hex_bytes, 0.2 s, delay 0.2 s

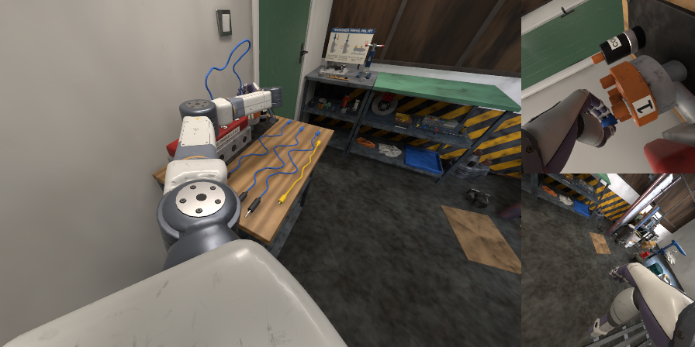R 522 345 43, 0 100 0, 90 0 44, 96, tips 15 -12 123, 21 106 124, 4 106 125, -13 107 122, -28 104 102. L -98 311 846, -92 27 28, -28 1 -96, 8, tips 14 -36 123, 18 -61 126, 4 -57 126, -12 -49 120, -28 -54 109. Base. Head 64 43. Camera 483, 0 68 73, 100 0 0

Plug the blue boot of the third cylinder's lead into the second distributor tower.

800800800800800800000800800800800800800800800800800800800800800800804803803800800800FFF8037F67F380080080080680D801800800800800800800800800800800800
